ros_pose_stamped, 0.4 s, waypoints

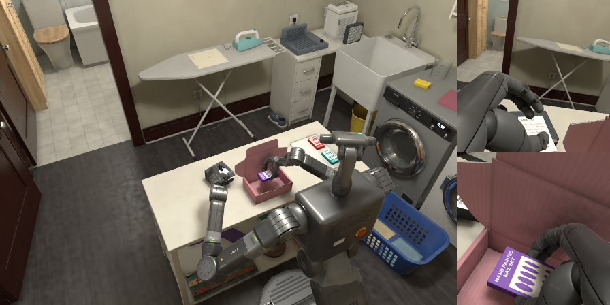R 473 -6 915, 0 35 -94, 100 -1 0, 50, tips 15 13 124, 24 78 125, 7 78 125, -10 42 56, -22 42 51. L 497 227 1022, 42 -70 -58, -91 -32 -27, 25, tips 15 -27 124, 24 -67 125, 6 -66 125, -10 -40 66, -21 -39 59. Base. Camera -550 685 2209, 67 -31 -68, -44 -90 -2
right_pose: {position: {x: 0.4732, y: -0.0063, z: 0.9154}, orientation: {x: -0.698, y: -0.694, z: -0.126, w: 0.123}}
right_gripper: {position: 0.0503}
right_thumb: {thumb_x: 0.0153, thumb_y: 0.0126, thumb_z: 0.1243}
right_index: {index_x: 0.0235, index_y: 0.0779, index_z: 0.1252}
right_middle: {middle_x: 0.0065, middle_y: 0.0779, middle_z: 0.1254}
right_ring: {ring_x: -0.0101, ring_y: 0.0422, ring_z: 0.0559}
right_little: {little_x: -0.0221, little_y: 0.0419, little_z: 0.0506}
left_pose: {position: {x: 0.4969, y: 0.2273, z: 1.0225}, orientation: {x: 0.687, y: -0.563, z: 0.433, w: 0.155}}
left_gripper: {position: 0.0246}
left_thumb: {thumb_x: 0.0153, thumb_y: -0.0269, thumb_z: 0.1245}
left_index: {index_x: 0.0241, index_y: -0.0665, index_z: 0.1255}
left_middle: {middle_x: 0.0065, middle_y: -0.0665, middle_z: 0.1252}
left_ring: {ring_x: -0.0099, ring_y: -0.0400, ring_z: 0.0660}
left_little: {little_x: -0.0215, little_y: -0.0391, little_z: 0.0594}
base: {forward: 0.0000, left: 0.0000, turn_left: 0.000}

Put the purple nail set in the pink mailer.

right_pose: {position: {x: 0.4713, y: -0.0077, z: 0.8330}, orientation: {x: -0.698, y: -0.694, z: -0.124, w: 0.123}}
right_gripper: {position: 0.0356}
right_thumb: {thumb_x: 0.0161, thumb_y: 0.0261, thumb_z: 0.1234}
right_index: {index_x: 0.0229, index_y: 0.0709, index_z: 0.1245}
right_middle: {middle_x: 0.0064, middle_y: 0.0710, middle_z: 0.1241}
right_ring: {ring_x: -0.0106, ring_y: 0.0417, ring_z: 0.0566}
right_little: {little_x: -0.0216, little_y: 0.0415, little_z: 0.0508}
left_pose: {position: {x: 0.4967, y: 0.2269, z: 1.0224}, orientation: {x: 0.687, y: -0.563, z: 0.433, w: 0.155}}
left_gripper: {position: 0.0244}
left_thumb: {thumb_x: 0.0154, thumb_y: -0.0268, thumb_z: 0.1249}
left_index: {index_x: 0.0241, index_y: -0.0667, index_z: 0.1255}
left_middle: {middle_x: 0.0065, middle_y: -0.0659, middle_z: 0.1252}
left_ring: {ring_x: -0.0099, ring_y: -0.0400, ring_z: 0.0661}
left_little: {little_x: -0.0213, little_y: -0.0391, little_z: 0.0595}
